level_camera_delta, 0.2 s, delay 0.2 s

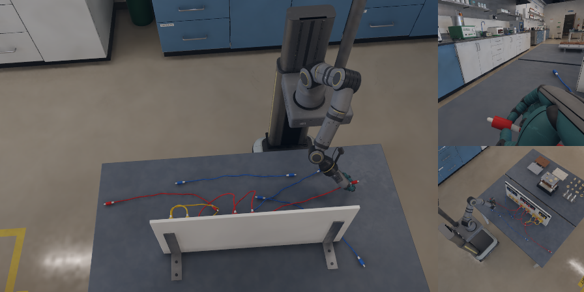R 508 1528 777, 72 68 13, 18 -1 -98, 3, tips 14 25 91, 15 46 92, 6 37 56. Base. Camera 1574, -3 84 54, 100 3 0

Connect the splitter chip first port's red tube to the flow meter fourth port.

R500426500500500500497t501507497i502491496m500500498
